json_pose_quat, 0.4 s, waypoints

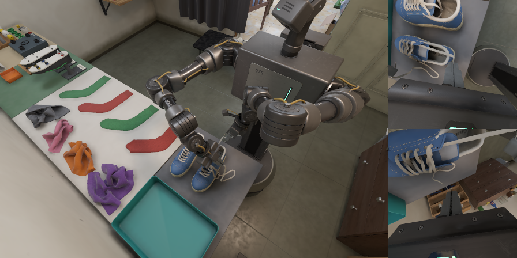R 460 1 158, -29 52 -80, -95 -9 29, 2. L 318 -54 140, 27 -23 -93, -96 -9 -26, 0. Base. Camera 767 147 920, -41 -39 -83, -65 76 -4
{"right": {"position": [0.460, 0.001, 0.158], "rotation": [0.088, -0.674, 0.668, 0.303], "gripper": 0.002}, "left": {"position": [0.318, -0.054, 0.140], "rotation": [0.011, -0.716, 0.674, -0.182], "gripper": 0.000}, "base": [0.000, 0.000, 0.000]}

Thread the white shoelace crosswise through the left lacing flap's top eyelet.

{"right": {"position": [0.462, -0.001, 0.134], "gripper": 0.000}, "left": {"position": [0.318, -0.053, 0.140]}, "base": [0.000, 0.000, 0.001]}
